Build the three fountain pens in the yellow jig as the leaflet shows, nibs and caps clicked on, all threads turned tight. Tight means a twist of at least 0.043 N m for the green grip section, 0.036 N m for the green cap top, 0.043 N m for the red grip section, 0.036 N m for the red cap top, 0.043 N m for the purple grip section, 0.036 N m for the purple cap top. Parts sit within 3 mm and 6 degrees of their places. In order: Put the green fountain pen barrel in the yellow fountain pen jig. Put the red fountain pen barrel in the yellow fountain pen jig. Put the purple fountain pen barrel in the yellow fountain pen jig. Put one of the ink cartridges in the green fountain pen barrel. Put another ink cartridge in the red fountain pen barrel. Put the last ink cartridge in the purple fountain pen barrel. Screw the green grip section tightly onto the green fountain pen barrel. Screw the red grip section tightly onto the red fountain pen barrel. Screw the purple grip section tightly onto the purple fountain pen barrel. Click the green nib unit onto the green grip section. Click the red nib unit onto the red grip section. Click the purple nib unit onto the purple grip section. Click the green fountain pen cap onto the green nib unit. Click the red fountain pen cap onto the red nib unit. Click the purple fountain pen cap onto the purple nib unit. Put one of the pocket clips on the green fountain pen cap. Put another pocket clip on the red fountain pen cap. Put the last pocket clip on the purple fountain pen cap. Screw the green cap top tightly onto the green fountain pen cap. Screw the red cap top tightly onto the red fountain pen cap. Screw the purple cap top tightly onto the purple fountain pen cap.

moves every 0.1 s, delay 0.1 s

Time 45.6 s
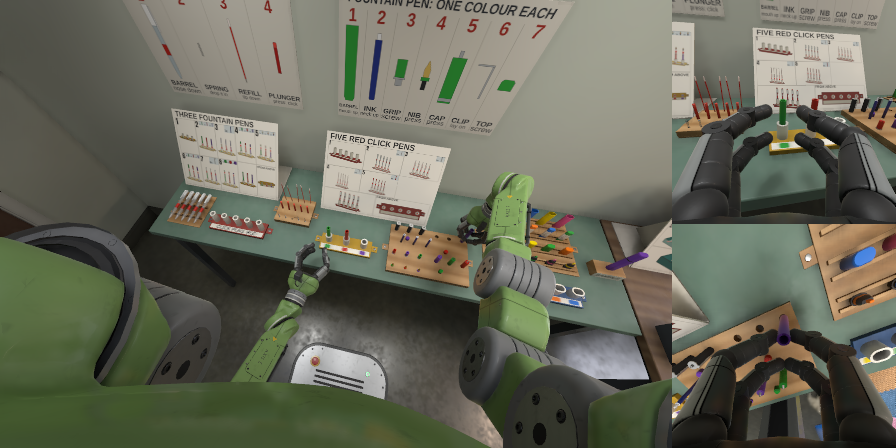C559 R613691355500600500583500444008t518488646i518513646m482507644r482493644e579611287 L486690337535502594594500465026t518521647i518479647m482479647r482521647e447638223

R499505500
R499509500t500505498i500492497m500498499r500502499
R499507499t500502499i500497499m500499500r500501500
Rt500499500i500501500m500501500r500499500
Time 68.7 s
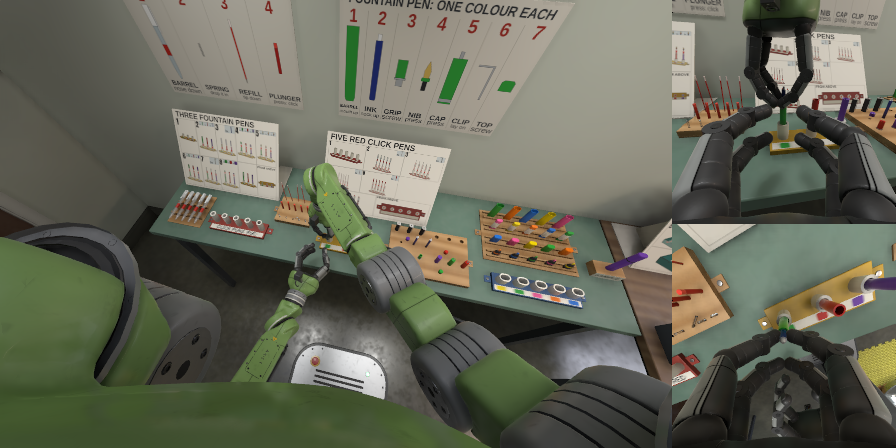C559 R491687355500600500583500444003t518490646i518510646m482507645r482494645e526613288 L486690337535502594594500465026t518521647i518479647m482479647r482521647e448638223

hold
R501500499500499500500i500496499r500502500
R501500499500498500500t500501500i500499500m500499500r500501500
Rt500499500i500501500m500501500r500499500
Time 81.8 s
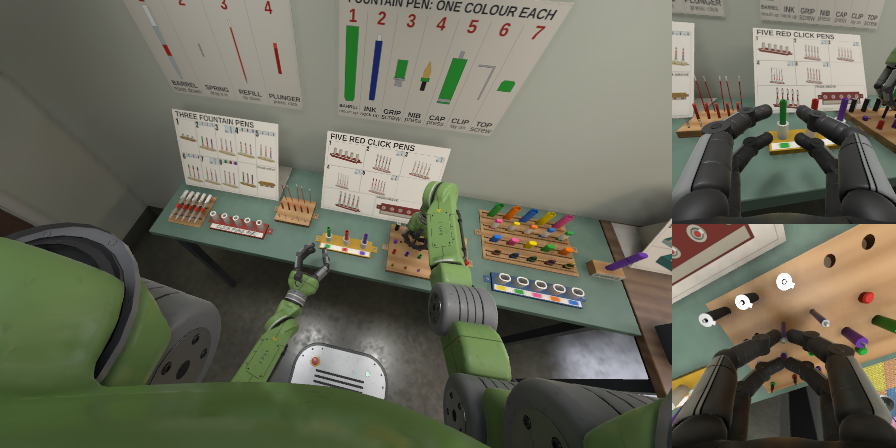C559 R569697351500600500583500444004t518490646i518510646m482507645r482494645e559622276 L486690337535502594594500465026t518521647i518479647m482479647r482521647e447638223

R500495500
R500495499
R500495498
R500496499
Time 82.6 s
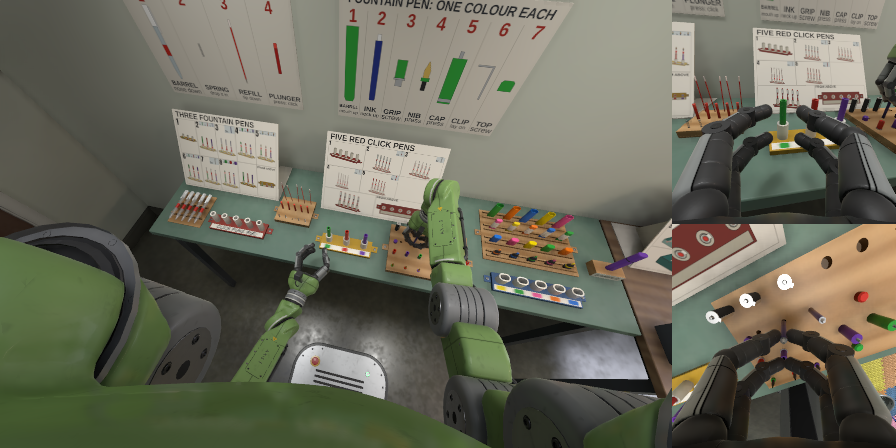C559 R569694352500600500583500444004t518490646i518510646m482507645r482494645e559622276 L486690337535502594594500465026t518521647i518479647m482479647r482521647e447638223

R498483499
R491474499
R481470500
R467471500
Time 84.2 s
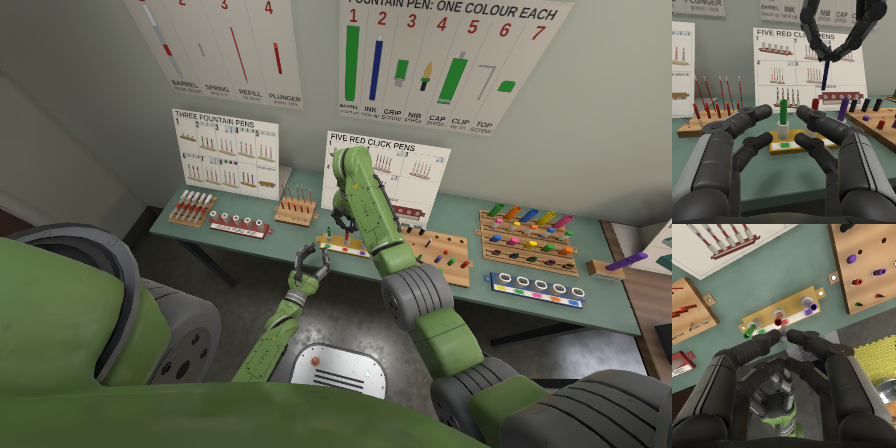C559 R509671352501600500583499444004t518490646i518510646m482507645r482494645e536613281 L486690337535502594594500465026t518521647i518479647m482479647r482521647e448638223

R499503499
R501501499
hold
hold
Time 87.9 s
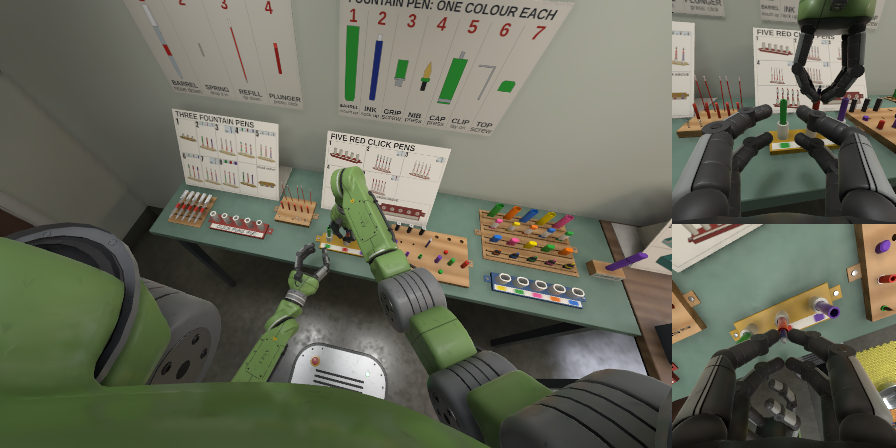C559 R509685352500600500584500446008t518488646i518512646m482509645r482492645e536618280 L486690337535502594594500465026t518521647i518479647m482479647r482521647e448638223

R537490496t500498500m500504501r500495501e517499491
R549496496t500498500i500502500m500504501r500495501e521501490 Le500501501
R555501496500501500500m500504501r500496501
R557503495i500501500m500503501
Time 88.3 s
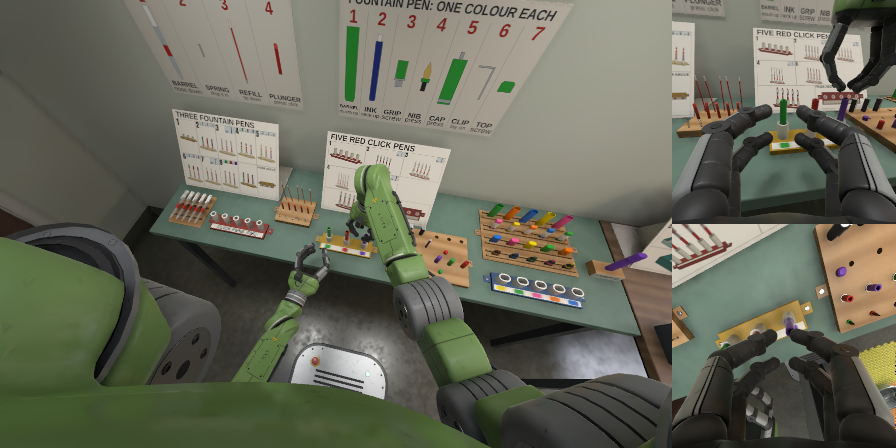C559 R529682352500600500584501445014t518485646i518515646m482514646r482486646e545619276 L486691337535502594594500465026t518521647i518479647m482479647r482521647e447639223

R557503495r500498501
R556503496
R556504495
R557503496
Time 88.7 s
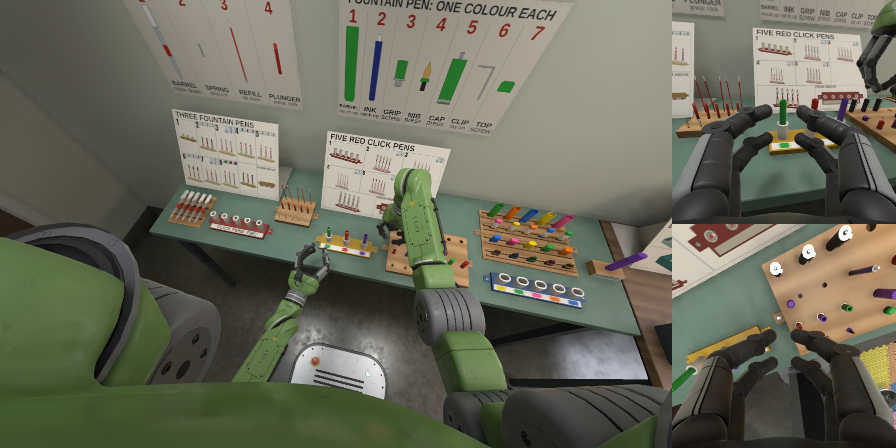C559 R550684351499600500583501445015t518485646i518515646m482516646r482484647e551620273 L486691337535502594594500465026t518521647i518479647m482479647r482521647e447639223

R556503495
R553507495500501499500
R548511496
R532516498
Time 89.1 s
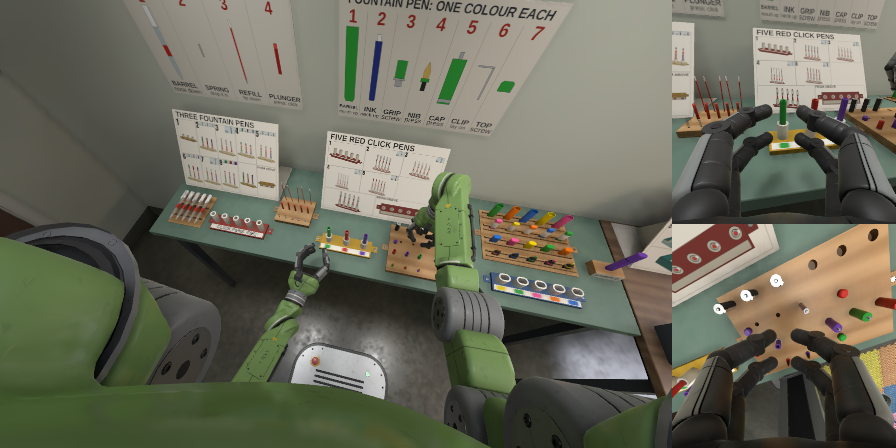C559 R575687349499600500583501444015t518485646i518515646m482516646r482484647e561620274 L486691337535502594594500465026t518521647i518479647m482479647r482521647e447639223

R516521498
R505521498
R501518499
R499510499
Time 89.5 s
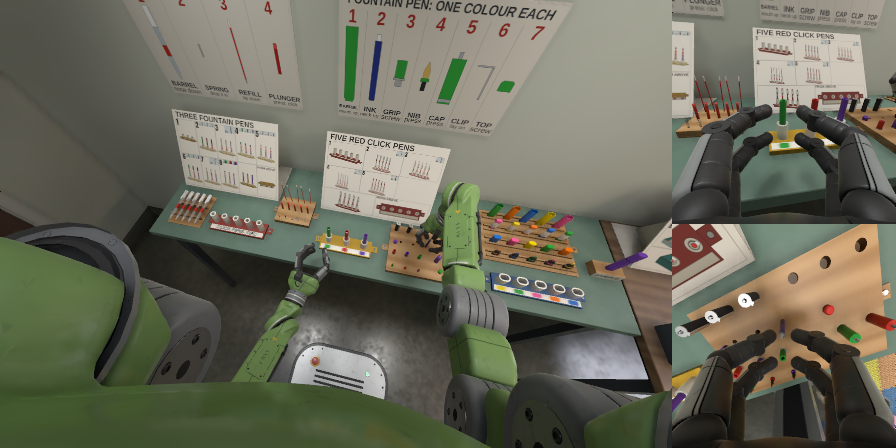C559 R580696349500600500583500444015t518485646i518515646m482516646r482484647e563622275 L486691337535502594594500465026t518521647i518479647m482479647r482521647e447639223

R499504499
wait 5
R499499499
hold
hold
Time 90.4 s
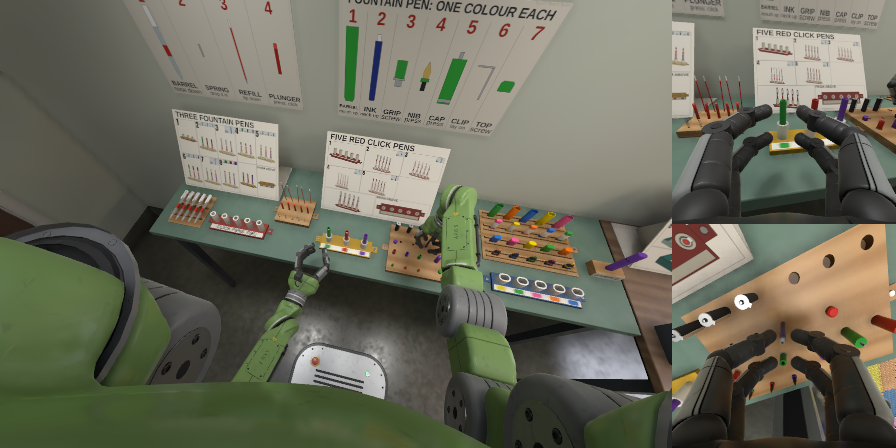C559 R580697349500600500583500444015t518485646i518515646m482516646r482484647e563623275 L486691337535502594594500465026t518521647i518479647m482479647r482521647e447639223

hold
R499500499t500504500i500496500m500496500r500505500
R499501500
Rt500504500i500495500m500496500r500505500
Rt500501500i500498499m500498499r500503499
Rt500504499i500494498m500494498r500507498
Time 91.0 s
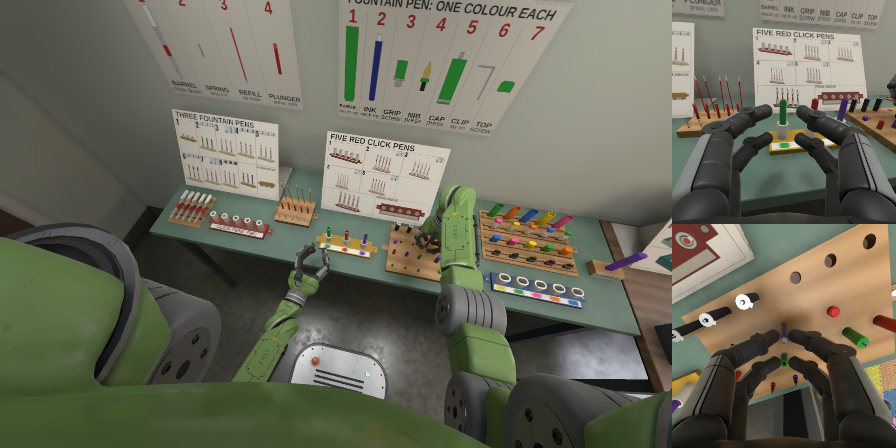C559 R579698349500600500583500444006t518489646i518511646m482512646r482489647e563623275 L486691337535502594594500465026t518521647i518479647m482479647r482521647e447639223

Ri500494498m500494498r500507498
R500498499r500505498
R500496499t500504498i500494498m500497499
R499495499m500497499r500503498
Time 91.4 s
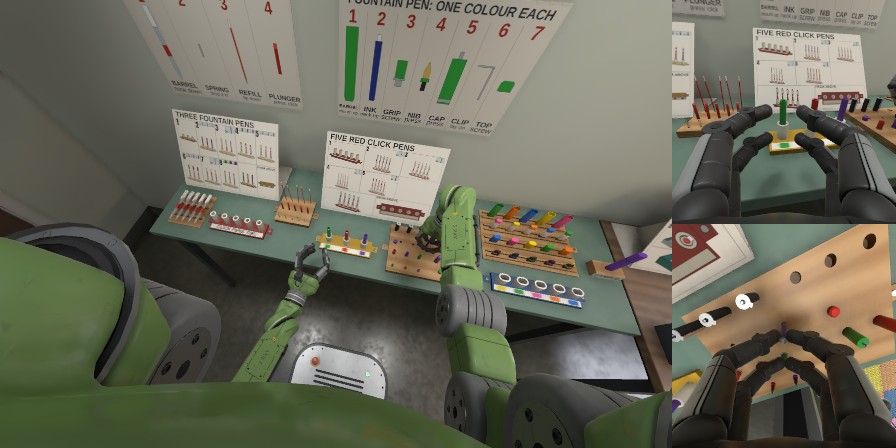C559 R579697349500600500583500444004t518490646i518510646m482508645r482494645e562623275 L486691337535502594594500465026t518521647i518479647m482479647r482521647e447639223

R499494499r500503499
R500494499t500504499
R500494499
hold
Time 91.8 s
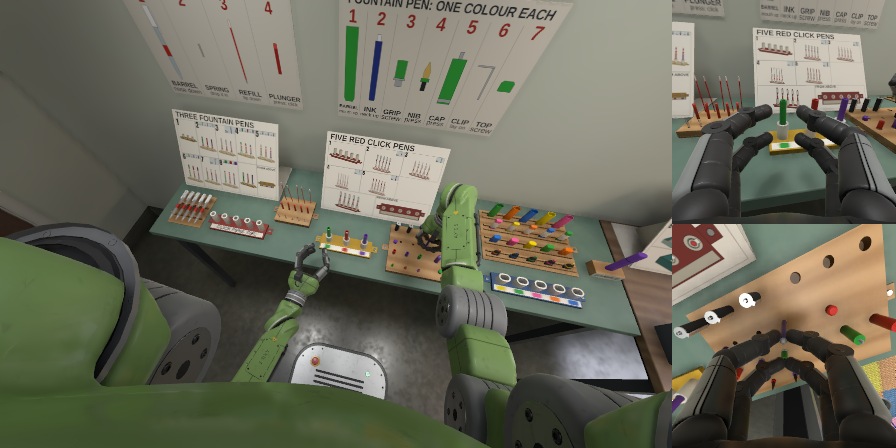C559 R579695349500600500583500444004t518490646i518510646m482507645r482494645e562622274 L486691337535502594594500465026t518521647i518479647m482479647r482521647e447639223

hold
hold
R497492499
R493485499
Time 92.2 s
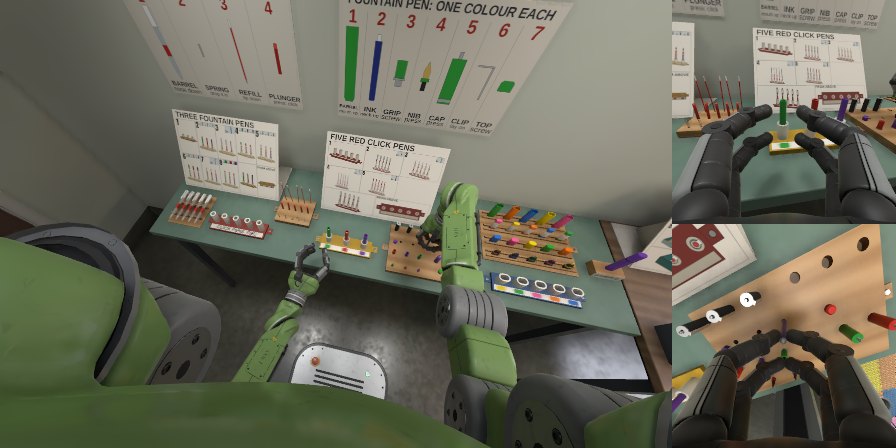C559 R579695349500600500583500444004t518490646i518510646m482507645r482494645e562622274 L486691337535502594594500465026t518521647i518479647m482479647r482521647e447639223

R481479500
R469478499
R457478500
R450480500
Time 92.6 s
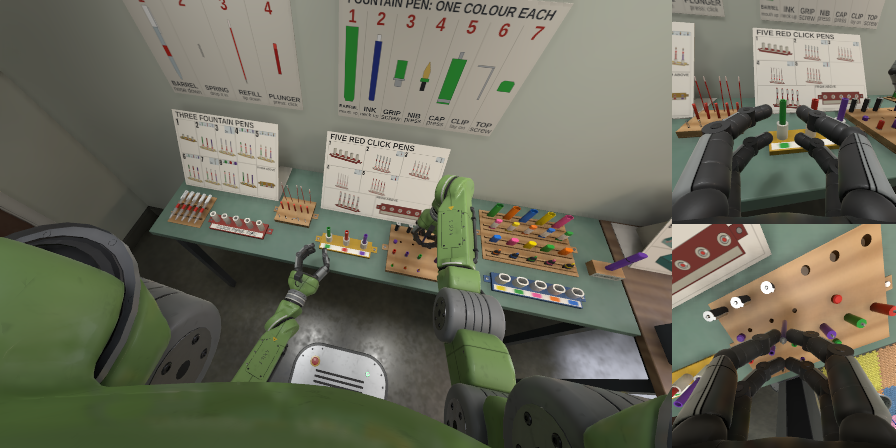C559 R572687349500600501583500444004t518490646i518510646m482507645r482494645e559621273 L486691337535502594594500465026t518521647i518479647m482479647r482521647e447639223

R447482501
R447483501499500501500
R446483500
R447483500
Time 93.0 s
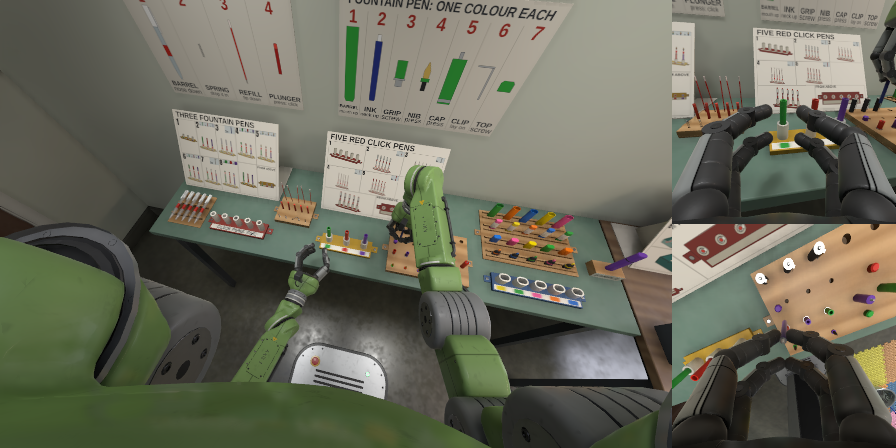C559 R550679350500600500583500444004t518490646i518510646m482507645r482494645e552619272 L486691337535502594594500465026t518521647i518479647m482479647r482521647e447639223

R451484500
R458487500
R468493499
R478497499
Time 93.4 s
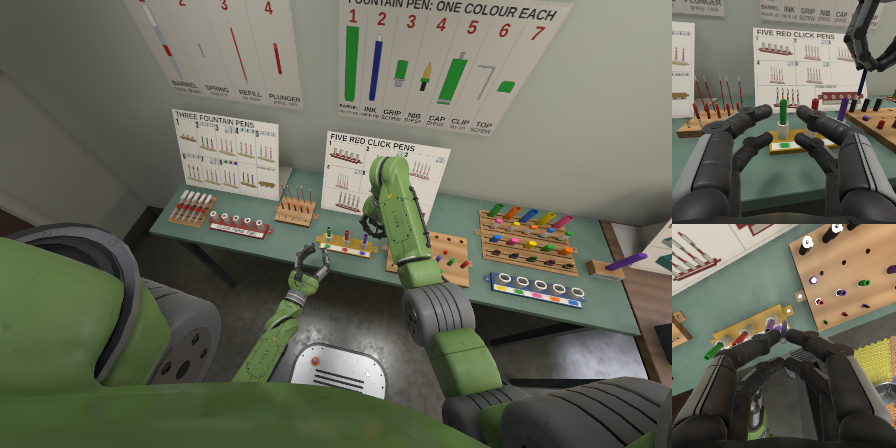C559 R527672349500600500583500444004t518490646i518510646m482507645r482494645e544616275 L486691337535502594594500465026t518521647i518479647m482479647r482521647e447639223

R489500499
R497501499
hold
R501501499
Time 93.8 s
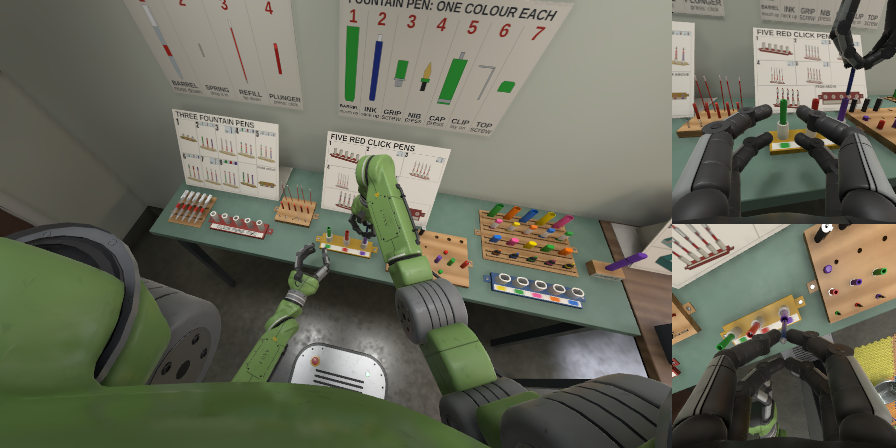C559 R523673349500600500583500444004t518490646i518510646m482507645r482494645e543616275 L486691337535502594594500465026t518521647i518479647m482479647r482521647e447639223

hold
hold
hold
R500501499
R500502500
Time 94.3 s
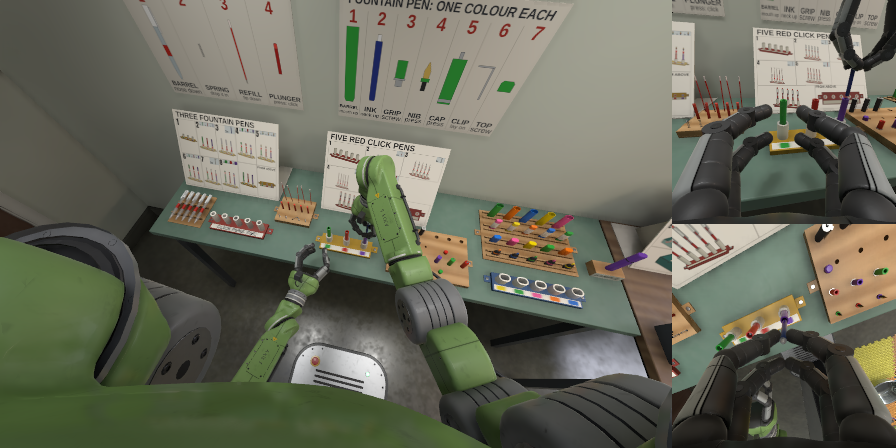C559 R523673349500600500583500444004t518490646i518510646m482507645r482494645e543617275 L486691337535502594594500465026t518521647i518479647m482479647r482521647e447639223

R501504500
R501506499
hold
hold
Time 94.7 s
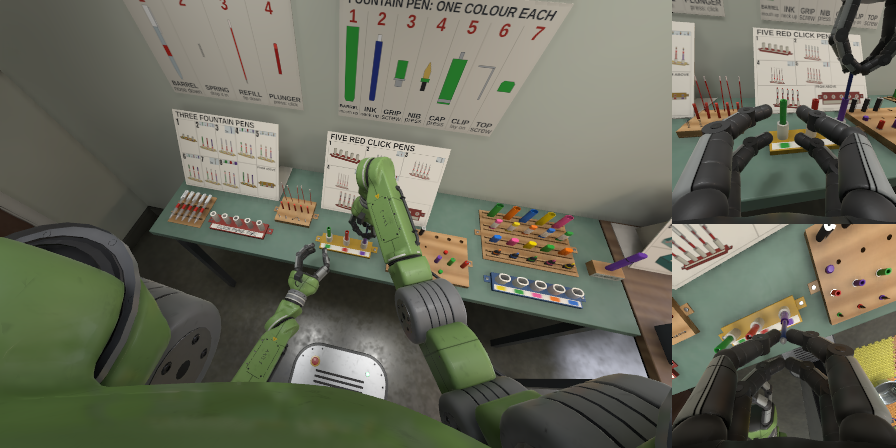C559 R523675350500600500583500444004t518490646i518510646m482507645r482494645e543617275 L486691337535502594594500465026t518521647i518479647m482479647r482521647e447639223

hold
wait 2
R501500499
hold
hold
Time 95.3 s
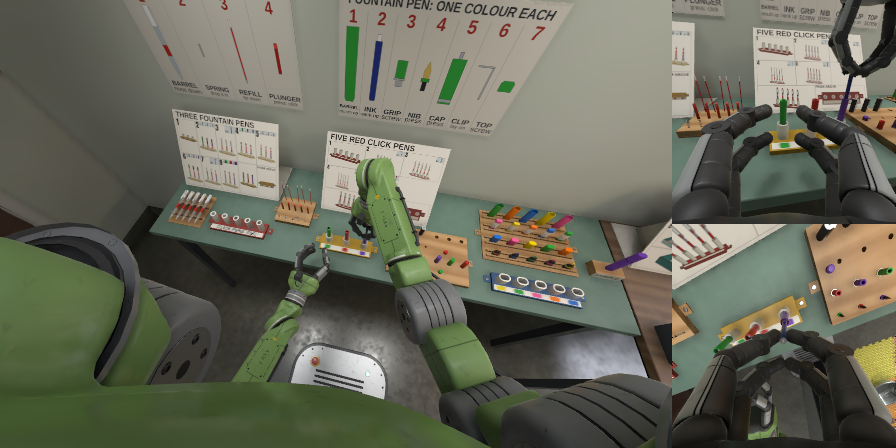C559 R523675350500600500583500444004t518490646i518510646m482507645r482494645e543617275 L486691337535502594594500465026t518521647i518479647m482479647r482521647e447639223

hold
R500506498
R501513498
R501518499
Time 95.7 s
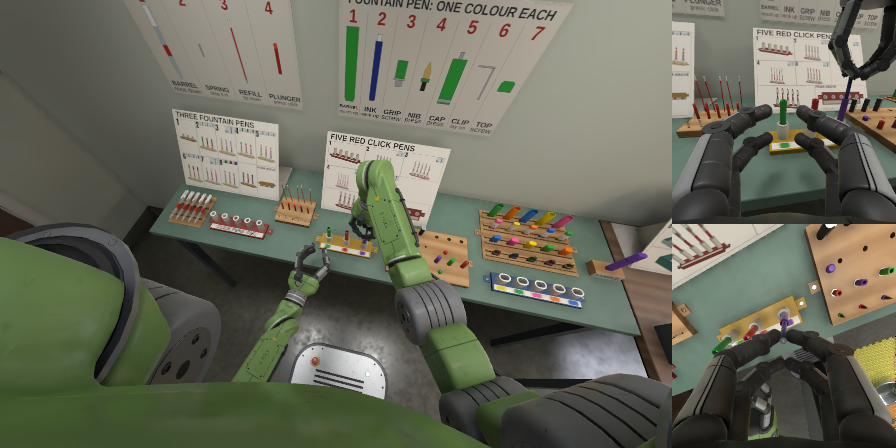C559 R523678349500600500583500444004t518490646i518510646m482507645r482494645e543619275 L486691337535502594594500465026t518521647i518479647m482479647r482521647e447639223

R501520499
R500519499
R500515499
R501508498
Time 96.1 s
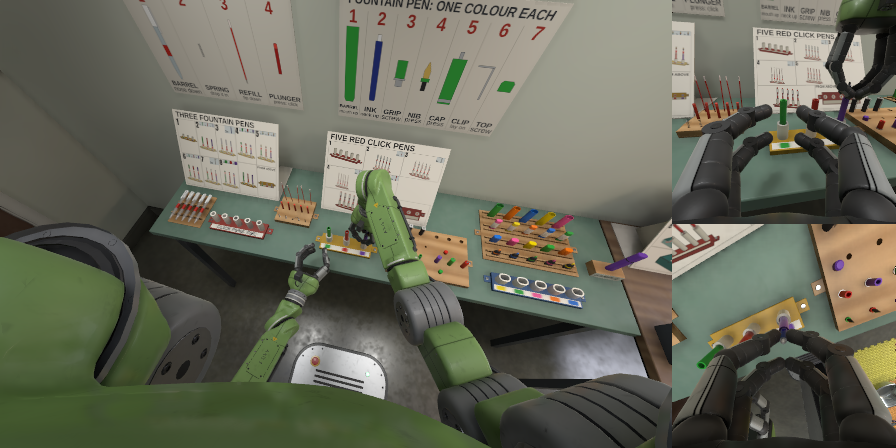C559 R523685350500600499583500444004t518490646i518510646m482507645r482494645e543621275 L486691337535502594594500465026t518521647i518479647m482479647r482521647e447639223

R501502498
hold
hold
R500499499500499500500t500502499i500497499m500498499r500501499 L503503506i500501500r500499500
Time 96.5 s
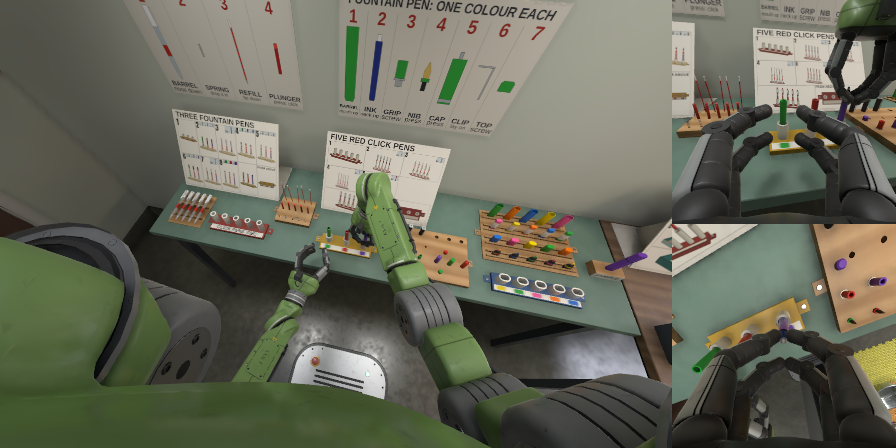C559 R524687349500600500583500444004t518490646i518510646m482507645r482494645e543622275 L486691337535502594594500465026t518521647i518479647m482479647r482521647e447639223

R500499499500498500500t500499500i500499500m500499500r500501500 L506506513
Ri500501500m500501500r500499500 L508509521
R501499499 L509511525500499500500
R504494499501505500500t500499500i500501500m500501500r500499500 L509509524
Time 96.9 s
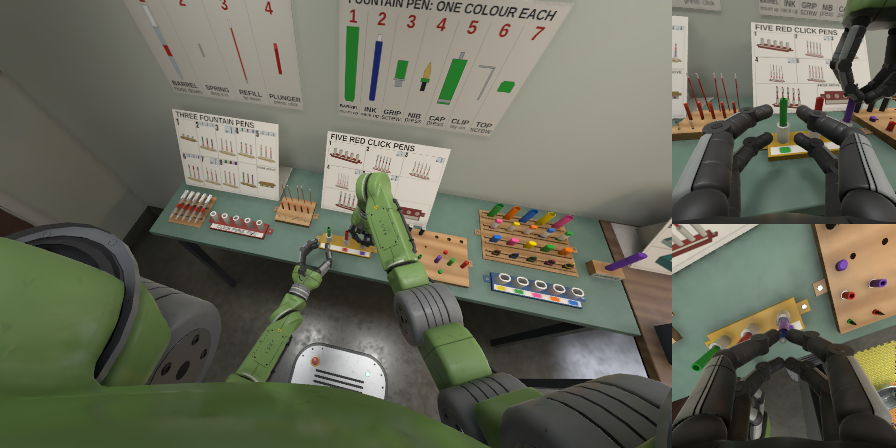C559 R523687349500600500584500446006t518489647i518511646m482508645r482493645e543622275 L488694344535502594594500465025t518521647i518480647m482479647r482520647e449641229

R508489498501512500500i500502500m500502500r500498500e503495497 L509506520e504504513
R516491497500529500500t500495500i500506500m500506501r500492501 L508502517e506505517
R525497496499546500500t500495500m500507501r500491501 L507500516
R533503497500553500500m500506501 L506499515
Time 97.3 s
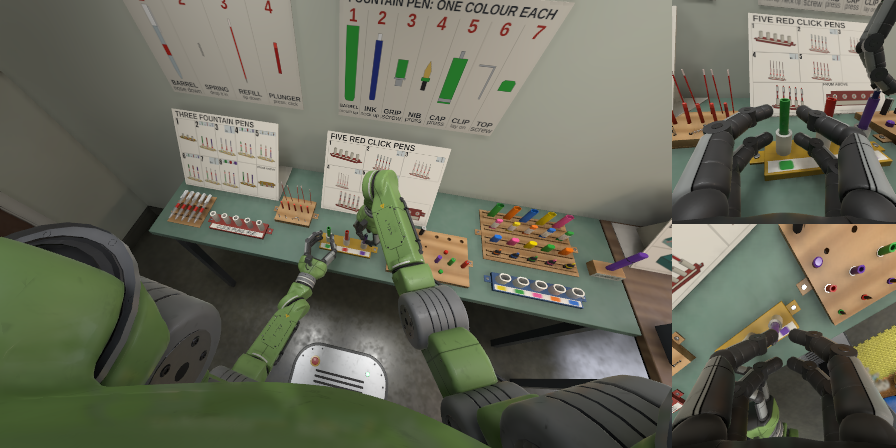C559 R529684349500600500563500422013t518485647i518514646m482512646r482488646e545620273 L492696353534501594594500466025t518521647i518480647m482479647r482520647e452644238

R538510497500554500500m500504501 L506500513
R541512497500555500500r500498500 L504500507
R541511498500556499500 L501499502
R542511497500556499500
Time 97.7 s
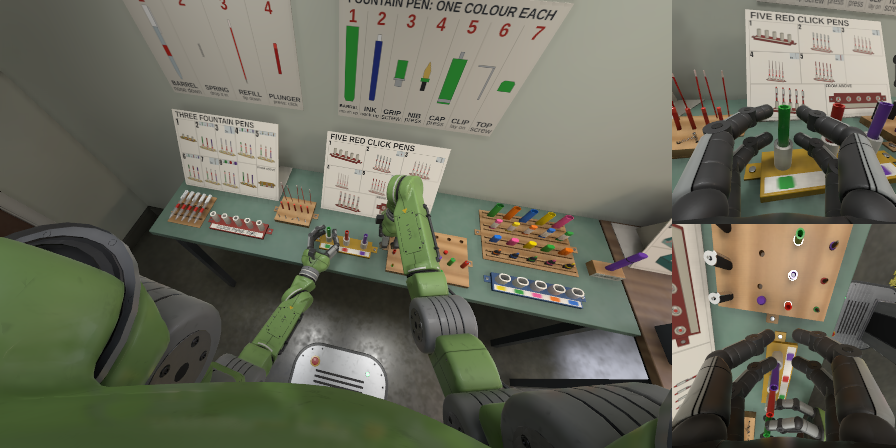C559 R547688348500600500476500403018t518483647i518517646m482517647r482483646e551626271 L493696358534502594594500466025t518521647i518480647m482479647r482520647e453645243

R544511496500555500500
R546514495500554500500
R547517494500553500500
R538520495500545499500
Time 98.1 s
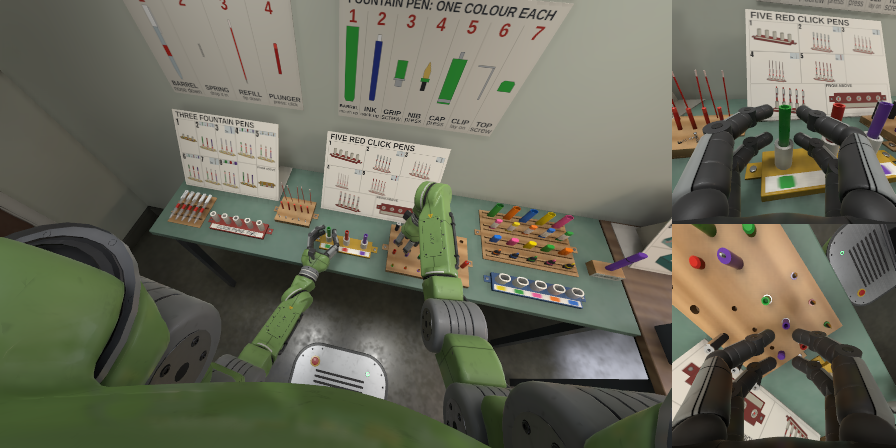C559 R566695347499600500414500449018t518483647i518517646m482517647r482483646e558629271 L493696358534502594594500466025t518521647i518480647m482479647r482520647e453645244

R527521496500535499500
R513520497500520499500
R504518498
R499511499
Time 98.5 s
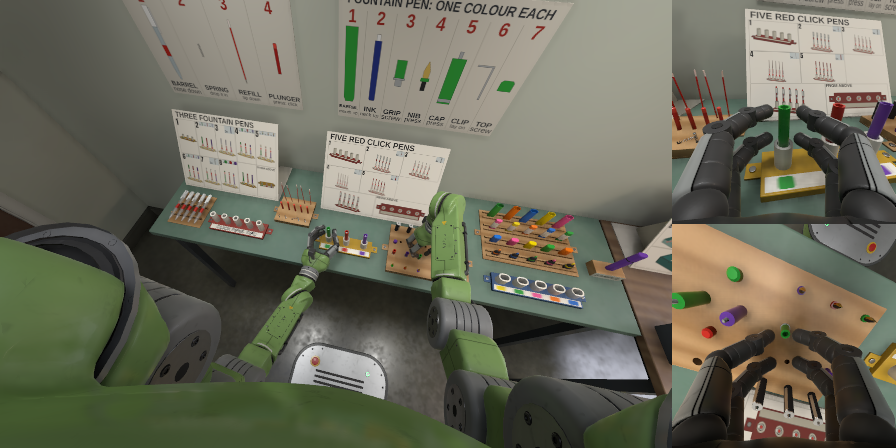C559 R574704346500600499402500481018t518483647i518517646m482517647r482483646e560631271 L493696358534502594594500466025t518521647i518480647m482479647r482520647e453645243

hold
hold
hold
R500500499
hold
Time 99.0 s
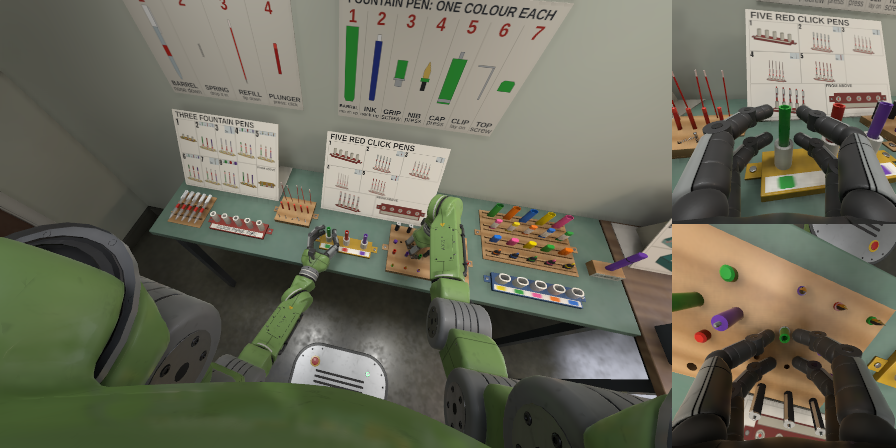C559 R574705346500600500402500481018t518483647i518517646m482517647r482483646e560632271 L493696358534502594594500466025t518521647i518480647m482479647r482520647e453645243

hold
L500499498
hold
hold
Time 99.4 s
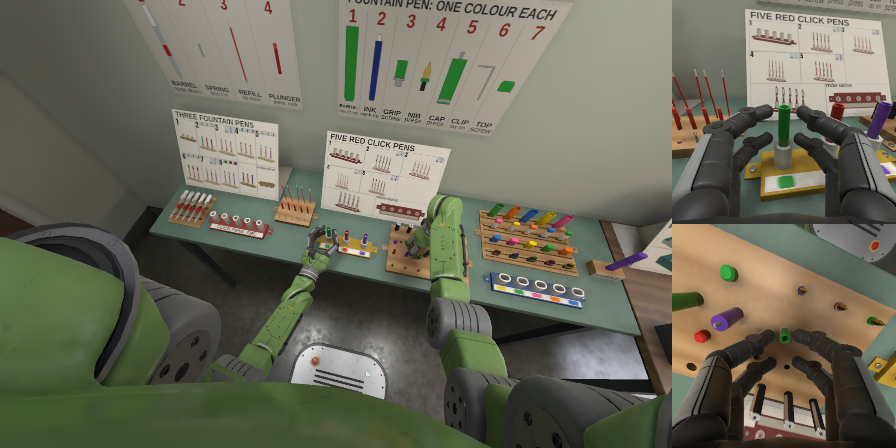C559 R574705346500600500402500481018t518483647i518517646m482517647r482483646e560632271 L493696358534502594594500466025t518521647i518480647m482479647r482520647e453645243

hold
Rt500505500i500496500m500495500r500504500
R499500499
Rt500505500i500496500m500495500r500504500
Rt500503500i500495500m500496500r500504500
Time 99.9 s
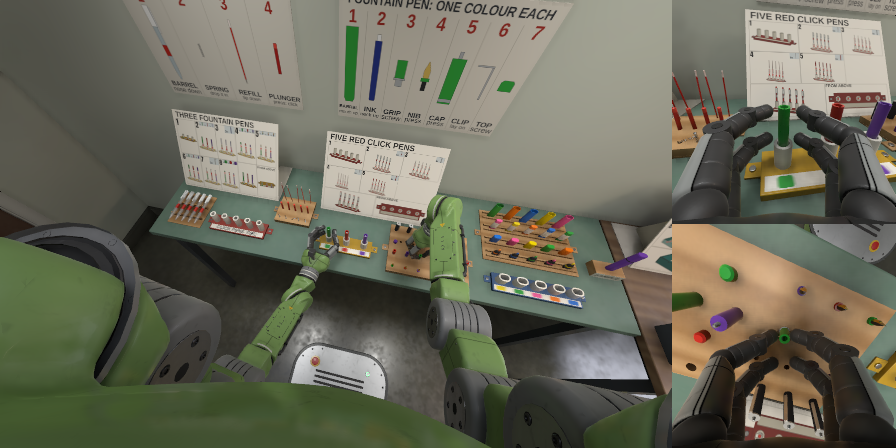C559 R573705346500600500402500481011t518487647i518514646m482513647r482486646e560632271 L493696358534502594594500466025t518521647i518480647m482479647r482520647e453645243

R500500499t500503499i500496499m500496499r500504499
Rt500506497i500492496m500491496r500508496
R500499499t500509496i500487494m500488494r500511495
R500498500i500488495
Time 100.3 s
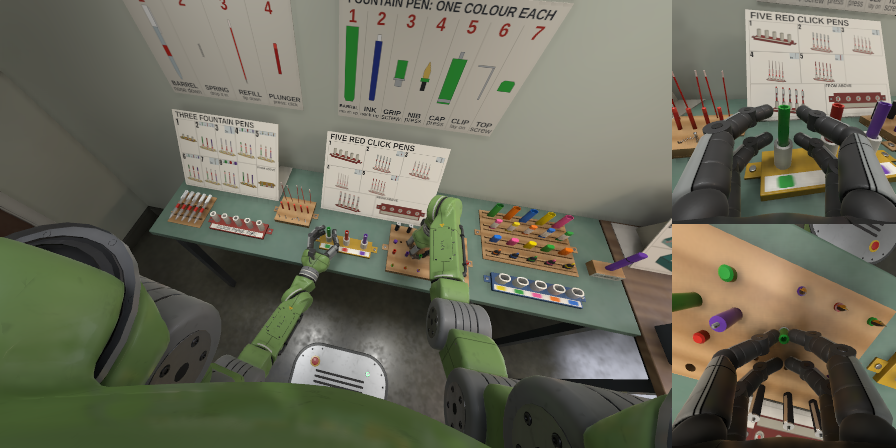C559 R574705346500600500402500481006t518489646i518512646m482505644r482493644e560632271 L493696358534502594594500466025t518521647i518480647m482479647r482520647e453645243

R500496500
R500496499
R500496499
R499497499
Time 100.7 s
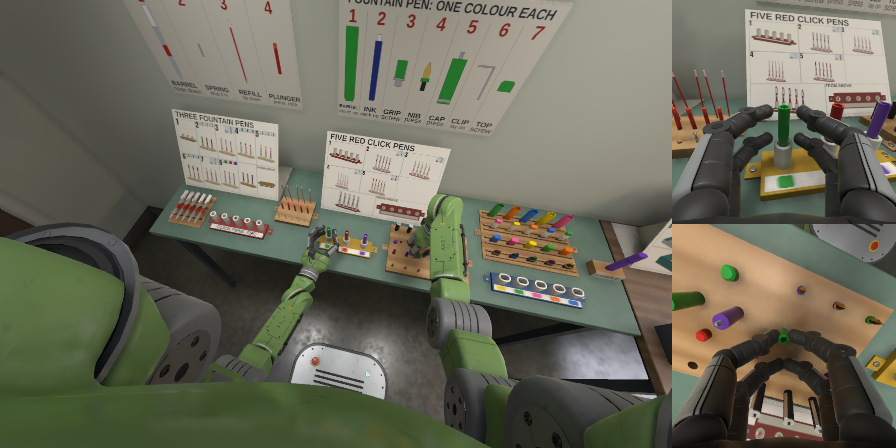C559 R574704346500600500402500480006t518490646i518511646m482505644r482493644e560632271 L493696358534502594594500466025t518521647i518480647m482479647r482520647e453645243

R499498499
hold
R500499499
hold
R500498499
R500490499
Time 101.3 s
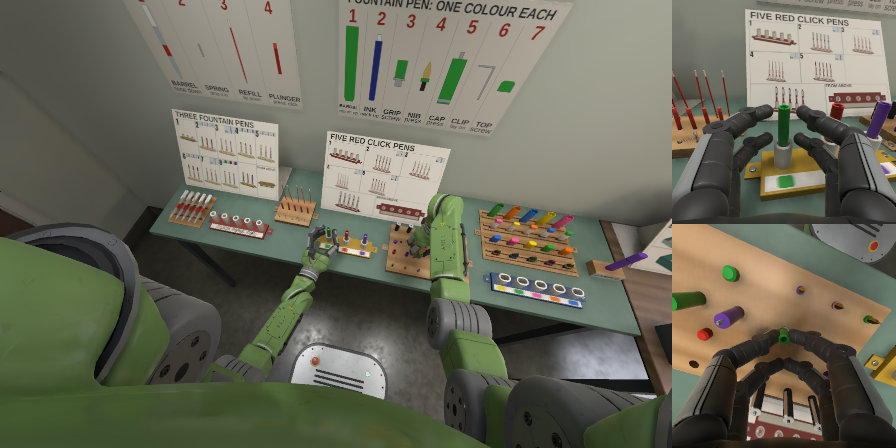C559 R573703346500600500402500481006t518490646i518511646m482505644r482493644e560632271 L493696358534502594594500466025t518521647i518480647m482479647r482520647e453645243

R500481499
R499469499
R497461500500498501500
R489463501500489501500
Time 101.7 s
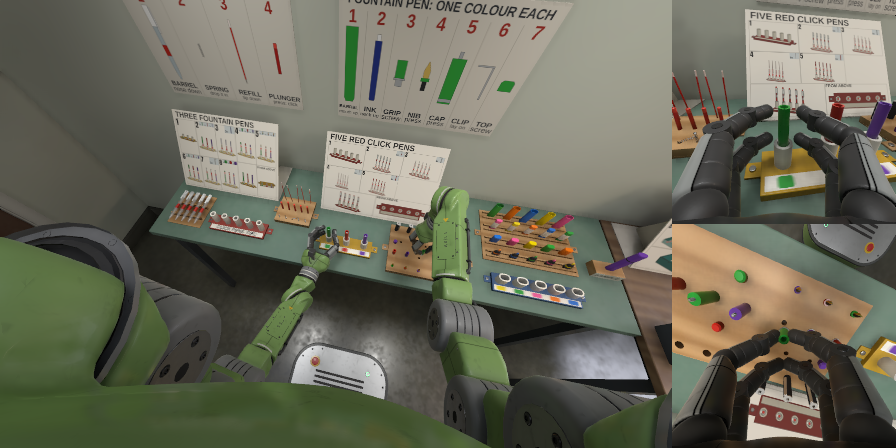C559 R573691346500600500402500479006t518490646i518511646m482505644r482493644e560629270 L493696358534502594594500466025t518521647i518480647m482479647r482520647e453645243

R479471502500476500500
R466481503499461500500
R457488504499450500500
R453493503500445500500
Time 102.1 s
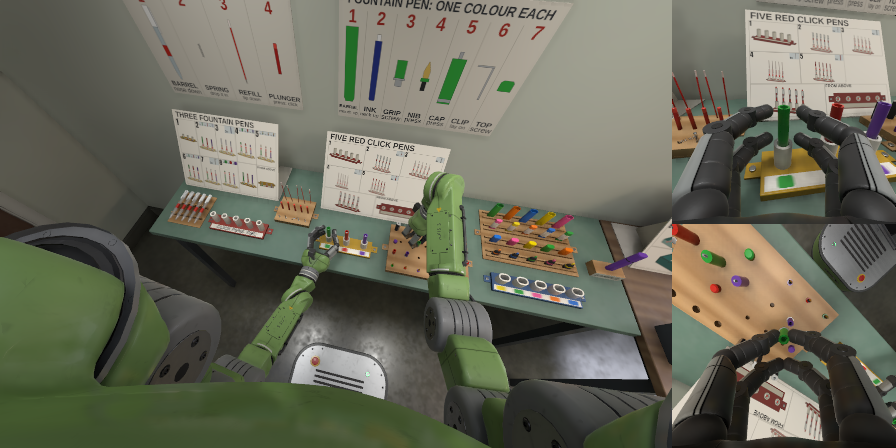C559 R562683347500600500419500441006t518490646i518511646m482505644r482493644e557627270 L493696358534502594594500466025t518521647i518480647m482479647r482520647e453645243

R453496502500444500500
R455498501500444500500
R456498501500443501500
R459498500500443501500
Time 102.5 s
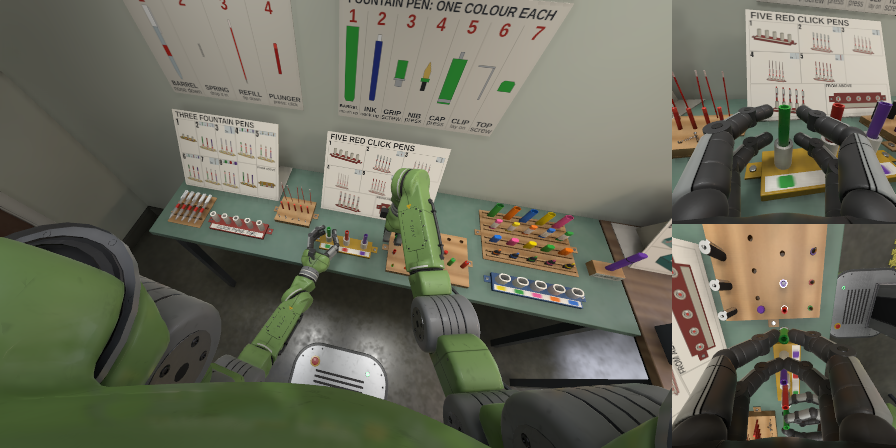C559 R543682348500600500489500401006t518490646i518511646m482505644r482493644e551624271 L493696358534502594594500466025t518521647i518480647m482479647r482520647e453645243

R461497501500443500500
R462498501500443500500e487488506 Le500501500
R464497502500443501500
R466498503500443501500
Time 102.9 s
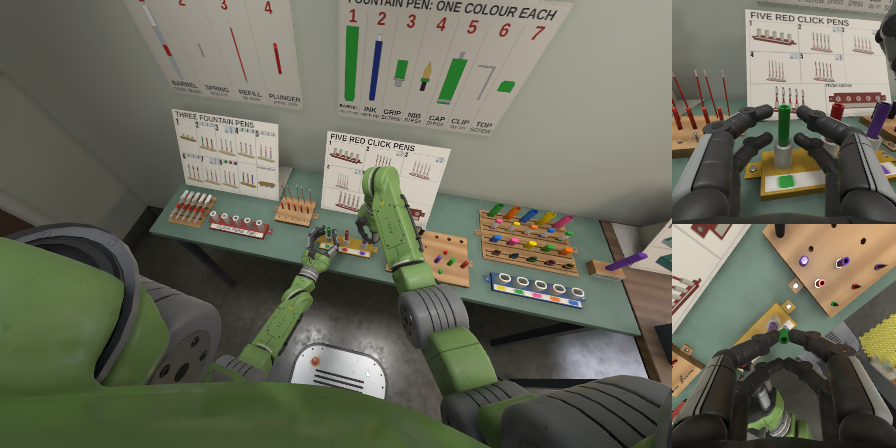C559 R526681348501600499568499427006t518490646i518511646m482505644r482493644e544620274 L493696358534502594594500466025t518521647i518480647m482479647r482520647e453645243

R467498505500444501500
R466498506500444501500
R467497508500446501500
R465498510501449501500
